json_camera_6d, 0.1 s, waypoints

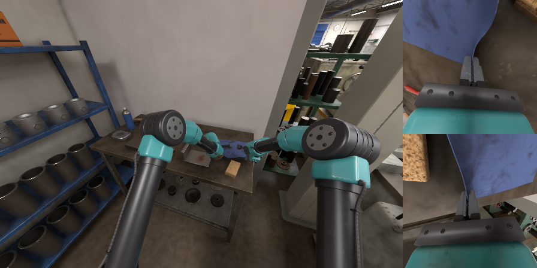R 307 161 882, -15 51 85, 14 -84 53, 2. L 103 144 911, 26 55 80, -13 84 -53, 2. Camera 659, 0 -83 -57
{"right": {"position": [0.307, 0.161, 0.882], "rotation": [-0.979, -0.195, -0.053, 0.138, -0.837, 0.530], "gripper": 0.002}, "left": {"position": [0.103, 0.144, 0.911], "rotation": [0.957, -0.032, -0.288, -0.132, 0.838, -0.530], "gripper": 0.002}}

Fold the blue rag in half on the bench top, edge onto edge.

{"right": {"position": [0.306, 0.161, 0.883], "rotation": [-0.979, -0.194, -0.054, 0.137, -0.837, 0.530], "gripper": 0.000}, "left": {"position": [0.104, 0.145, 0.912], "rotation": [0.957, -0.031, -0.289, -0.133, 0.839, -0.528], "gripper": 0.000}}
